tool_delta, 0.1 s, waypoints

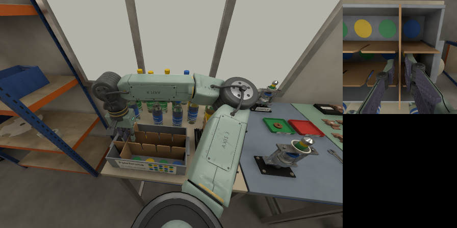R -182 410 301, 0 100 0, -99 0 11, 18. Base. Head 6 42. Camera 507, 0 67 74, 100 0 0

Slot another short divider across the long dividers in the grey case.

R499490470 B500500500 E496497
